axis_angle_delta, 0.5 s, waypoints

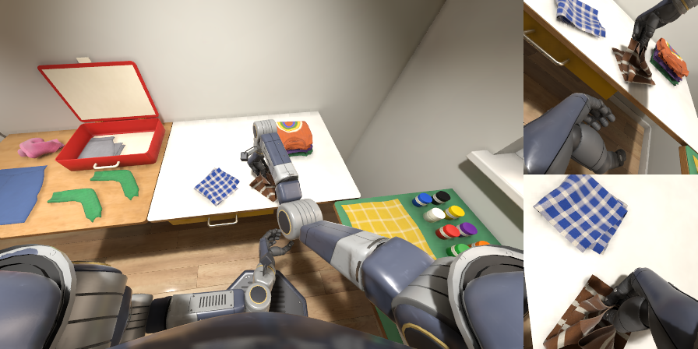R 540 -2 810, -32 -39 -86, 53 68 -50, 0, tips 13 41 124, 22 50 126, 1 50 126, -13 47 122, -28 49 110. L 287 -82 775, 49 -78 -39, -71 -61 34, 46, tips 15 -16 124, 21 -78 125, 4 -77 125, -13 -78 122, -27 -80 110. Base. Head 0 54. Camera 106 1 1431, 58 0 -81, 0 -100 0

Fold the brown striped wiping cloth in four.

right position: 0.7 0.9 -1.5; rotation: -0.91 0.42 -0.01 0.6; thumb: 0.8 3.8 -2.2; index: -0.4 -2.4 -1.2; middle: 0.3 -1.3 -0.7; ring: 0.0 0.0 0.0; little: 0.0 0.0 0.0
left position: 0.0 0.0 0.0; gripper: 4.6; thumb: 0.0 0.1 0.0; ring: 0.0 0.0 0.0; little: 0.0 0.0 0.0
base: 0.0 0.0 0.0
head: 0.1 0.0
